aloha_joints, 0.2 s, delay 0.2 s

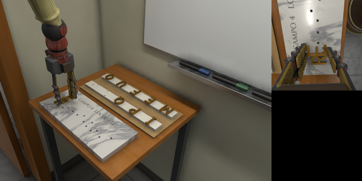R joints -4 37 27 95 -1 21 109, 572 35 73, -1 0 -100, -97 25 1, 49. Torso joints 318. Camera 16 -576 633, 73 38 -56, 48 -88 2
[-0.064, 0.654, 0.469, 1.659, -0.009, 0.361, 1.894, 0.37, 0.318]

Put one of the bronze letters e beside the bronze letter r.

[-0.065, 0.664, 0.480, 1.661, -0.012, 0.340, 1.907, 0.27, 0.318]
